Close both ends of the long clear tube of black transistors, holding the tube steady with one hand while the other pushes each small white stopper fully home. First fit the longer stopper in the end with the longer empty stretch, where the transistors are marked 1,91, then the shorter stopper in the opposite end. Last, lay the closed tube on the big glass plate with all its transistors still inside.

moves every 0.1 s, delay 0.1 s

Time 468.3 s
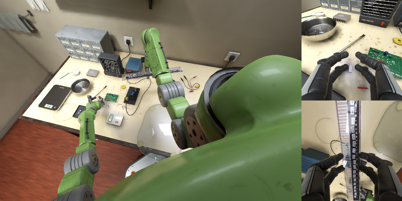C561 R497659389497600500518500402037t517473645i518526645m482527646r482473646e521613317 L397707363485557581598500518015t518516647i518485647m482484647r482516647e436636250 E468560

Ri505451468m506451471r506549471 L499500497500507500500
Ri505451468m506451471r506549471 L498500497500510500500
Ri505451468m506451471r506549471 L498500496500511500500
Ri505451468m506451471r506549471 L499499497500508500500
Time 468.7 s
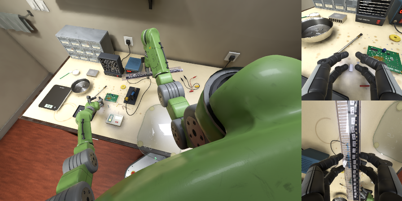C561 R497659389497600500518500402037t517473645i518526645m482527646r482473646e521613317 L397708362495558582600500506015t518516647i518485647m482484647r482516647e433637250 E468560

Ri505451467m506451470r506549471 Lr500499500
Ri505451467m506451470r506549471 Lr500499499
Ri505451468m506451471r506549471 Lt500498500i500501500m500501500r500498499
Ri505451468m506451471r506549471 Lt500494500i500505500m500506500r500494500
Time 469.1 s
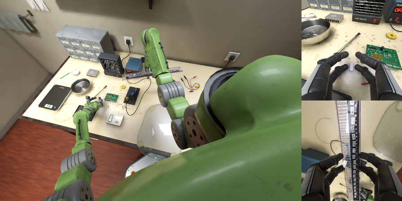C561 R497659389497600500518500402037t517473645i518526645m482527646r482473646e521613317 L397708362498558582600500503015t518516647i518485647m482484647r482515647e432637250 E468560

Ri505451468m506451471r506549471 Lr500495500
Ri505451467m506451470r506549471 Lt500494500i500505500m500506500r500495500
Ri505451467m506451470r506549471 Lt500494500i500506500m500506500r500494500
Ri505451468m506451471r506549471 Lt500494500i500505500m500501500r500499500
